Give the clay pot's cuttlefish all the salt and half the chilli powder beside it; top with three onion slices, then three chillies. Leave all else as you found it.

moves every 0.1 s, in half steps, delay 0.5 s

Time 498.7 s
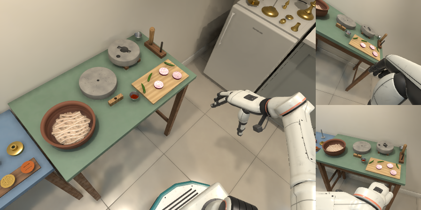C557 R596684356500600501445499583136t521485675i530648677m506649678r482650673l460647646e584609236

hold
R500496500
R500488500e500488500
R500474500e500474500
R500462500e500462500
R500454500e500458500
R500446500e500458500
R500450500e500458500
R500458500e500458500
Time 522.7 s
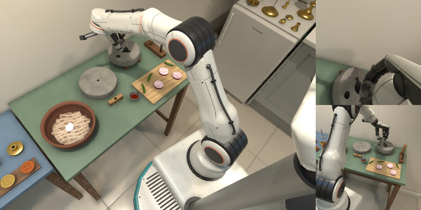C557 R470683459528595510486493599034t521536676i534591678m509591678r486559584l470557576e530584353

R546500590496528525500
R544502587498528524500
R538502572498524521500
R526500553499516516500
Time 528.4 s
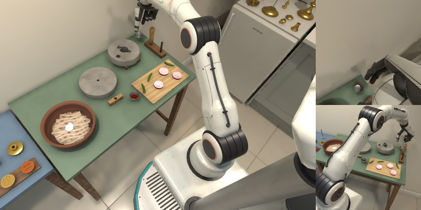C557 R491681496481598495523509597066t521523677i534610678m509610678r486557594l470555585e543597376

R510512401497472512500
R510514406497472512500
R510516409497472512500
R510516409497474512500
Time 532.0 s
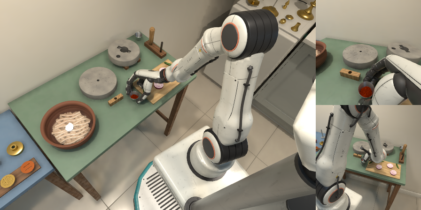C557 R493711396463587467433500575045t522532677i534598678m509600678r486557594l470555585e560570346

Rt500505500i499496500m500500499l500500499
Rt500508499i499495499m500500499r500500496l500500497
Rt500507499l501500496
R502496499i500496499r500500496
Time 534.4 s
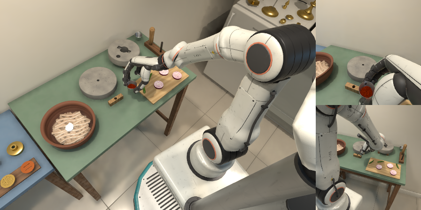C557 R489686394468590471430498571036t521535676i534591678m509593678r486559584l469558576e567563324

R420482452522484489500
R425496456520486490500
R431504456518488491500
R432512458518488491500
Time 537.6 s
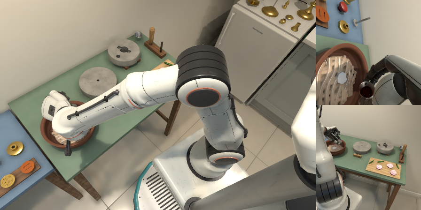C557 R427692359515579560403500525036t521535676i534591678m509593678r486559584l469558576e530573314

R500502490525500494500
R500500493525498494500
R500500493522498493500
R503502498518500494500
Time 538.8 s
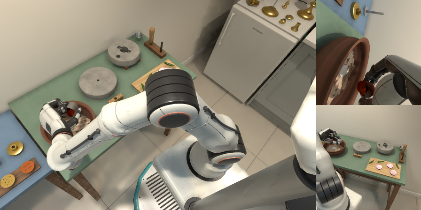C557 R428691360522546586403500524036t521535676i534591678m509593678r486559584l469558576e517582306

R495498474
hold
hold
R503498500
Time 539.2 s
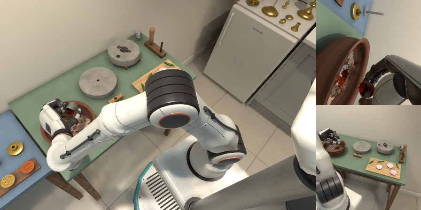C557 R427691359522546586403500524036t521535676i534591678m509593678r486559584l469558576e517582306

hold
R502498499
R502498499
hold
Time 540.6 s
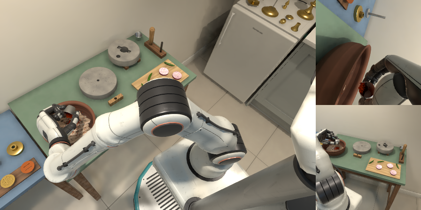C557 R426691354523537590403500524036t521535676i534591678m509593678r486559584l469558576e513585302

R507498520
R504498509
R496498478
R494498472
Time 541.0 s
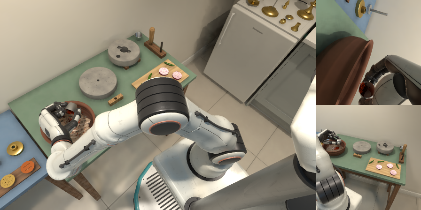C557 R427691357523535591403500524036t521535676i534591678m509593678r486559584l469558576e512586303

R499498488
hold
hold
hold
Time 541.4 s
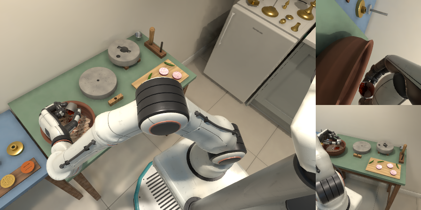C557 R427691357523535591403500524036t521535676i534591678m509593678r486559584l469558576e512586303

R503498500
hold
R502496503491500502500
R505494506481500504500
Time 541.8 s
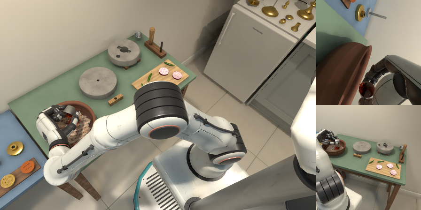C557 R426691354523535591403500524036t521535676i534591678m509593678r486559584l469558576e512587301

R505494511472500508500
R505494514465500510500
R505494514463500510500
R504494512463502510500
R505496514463502510500
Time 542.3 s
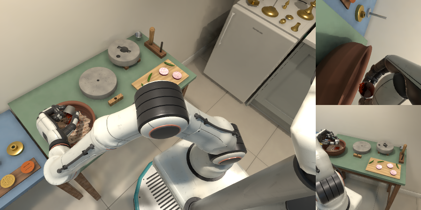C557 R426691354523537590403500524036t521535676i534591678m509593678r486559584l469558576e513586302

R505496514463500510500
R507498512462500508500
R507498512462500508500
R505498514463500510500
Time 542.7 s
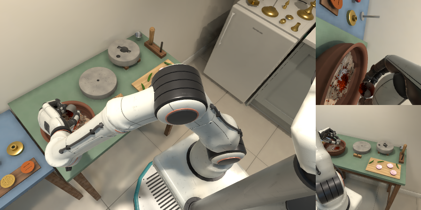C557 R427691356520558579403500524036t521535676i534591678m509593678r486559584l469558576e521579307

R508494514463500510500
R512466516469502508500
R517434517476502508500
R533414521482506509500
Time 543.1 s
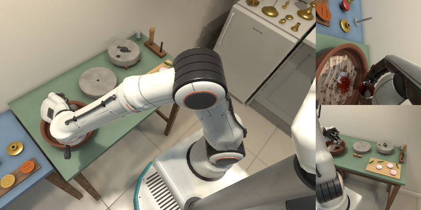C557 R427692358516579560403501525036t521535676i534591678m509593678r486559584l469558576e530573313

R551412529483512510500
R567424540478516511500
R579440546475518513500
R580458548475518513500
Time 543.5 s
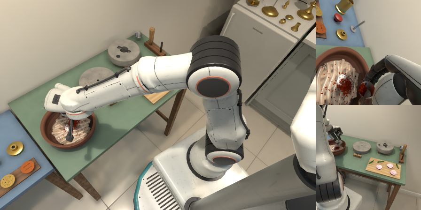C557 R428691360510592538403501525036t521535676i534591678m509593678r486559584l469558576e538569318

R580474545475518511500
R580486545477516509500
R579496544477516509500
R576504543477516509500
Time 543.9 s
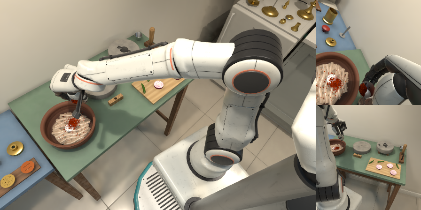C557 R437673365504597524405496531036t521535676i534591678m509593678r486559584l469558576e555564317

R580514545478516511500
R581522547477518512500
R581536547475518513500
R581550547473518515500
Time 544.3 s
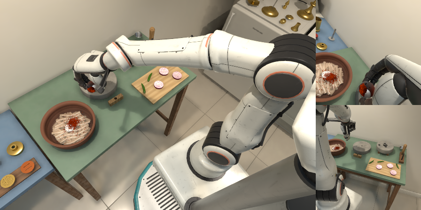C557 R454667374495600506411493544036t521535676i534591678m509593678r486559584l469558576e570562314

R576564543473520515500
R568576539473520515500
R558590532477518512500
R548600525480516510500
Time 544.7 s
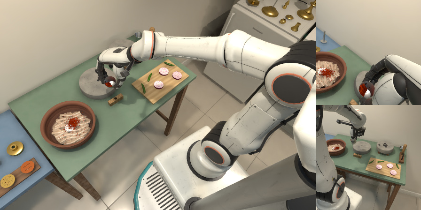C557 R470669383485598490417493556036t521534676i534591678m509593678r486559584l469558576e574562310

R533600515485512506500
R520590507
R510572503500502500500
R504554499
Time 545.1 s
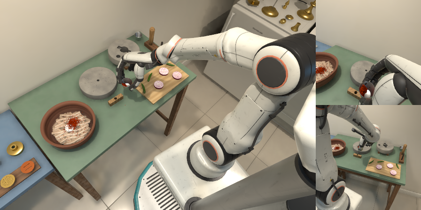C557 R485682392470592474427496568036t521534676i534591678m509593678r486559584l469558576e569562319

R502532499
R500512497
Rt500503500i500498500m500499500
Rt499500500i500499500m500500501
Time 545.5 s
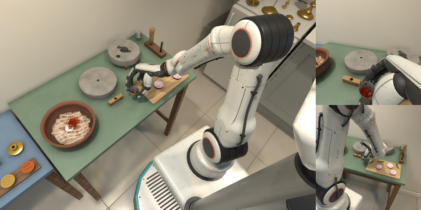C557 R492703396463586466433500574036t521534676i534591678m509593678r486559584l469558576e563567339

Rt500499500i500501500m500501500
R502498499t500498500i500502500m500502500
Rt500498500i500503500m500503500
Rt500497500i500503500m500503500
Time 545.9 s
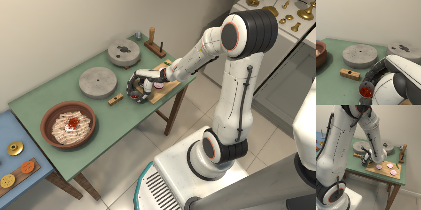C557 R493711396462586466433500574036t521535676i534591678m509593678r486559584l469558576e560570347

Rt501492500i500511500m500510500r500499503l500499502
Rt501488500i499516500m500514500l501498506
Rt501492500i499513499
Rt500497500r500500503l501499505
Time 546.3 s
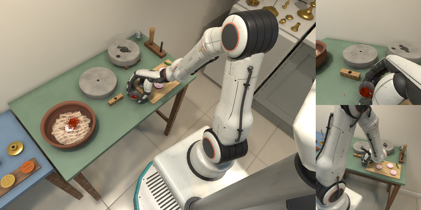C557 R493711396463587467433500574039t521533677i534593679m509594678r486559584l469558576e560570346

Rr500500503
R504486502499500498500r500500503l500500502
R507462510495496496500r500500503l500500502
R514438519494494492500r500500503
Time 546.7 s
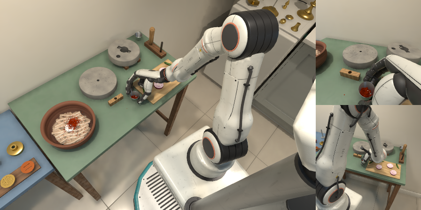C557 R493711396463587467433500574057t521525677i534604679m509604678r486558586l469556578e560570346

R522422531495494484500
R532416541499494476500r500499502
R541418549503494473500
R545426554505496474500
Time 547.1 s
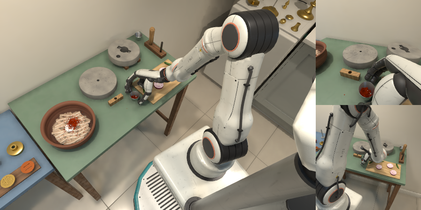C557 R493710396463587466433501574066t521522677i534610678m509610678r486558590l470555583e561570345

R548430559508498474500
R551434562509498476500
R552440564511498477500
R556444566513500478500
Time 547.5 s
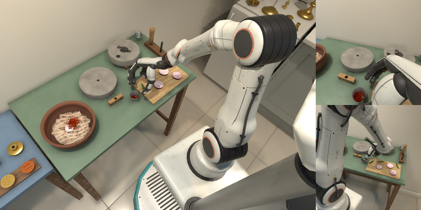C557 R498695402474589463431510572066t521522677i534610678m509610678r486558593l469555585e565566335

R557448565516502478500
R557452565519502481500
R558454566521502485500
R561458567524502492500
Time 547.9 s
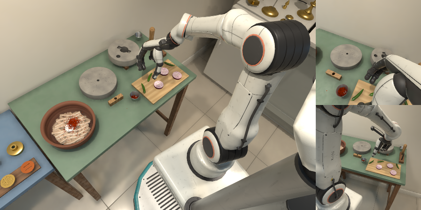C557 R509680414490594467433518572066t521522677i534610678m509610678r486557594l469555585e567564330

R560462565524500502500
R552472551522500509500
R534484530518500511500
R514492509513500508500
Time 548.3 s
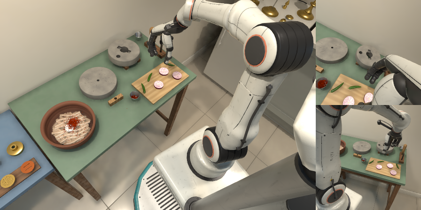C557 R522669429504598478437519575066t521522677i534610678m509610678r486557594l469555585e568564329

R506498501
hold
hold
hold
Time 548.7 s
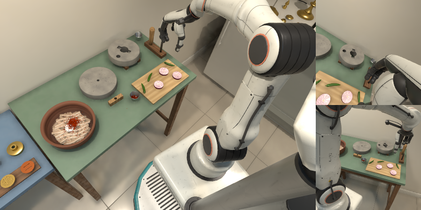C557 R534661443503600494437507578066t521522677i534610678m509610678r486557594l469555585e570564328

hold
hold
R499498498
hold
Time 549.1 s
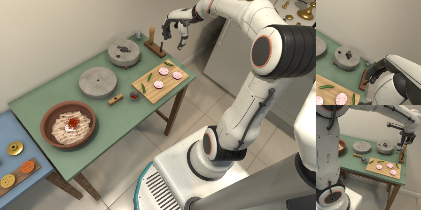C557 R536661445500600500437500578066t521522677i534610678m509610678r486557594l469555585e571563326

hold
R500500497
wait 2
Rt500496501i499506502m499494497
Rt500485502i496518503m498472482
Rt500476501i493525501m498460459
Rt500472499i492529497m500461440
Rt500476497i492521496m501480449
Rm502493470
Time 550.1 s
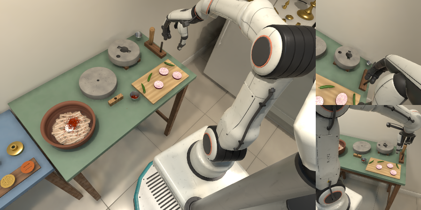C557 R535661445500600500437500578066t521522677i534610678m509610678r486557594l469555585e571563326

Rm501499489
hold
hold
hold
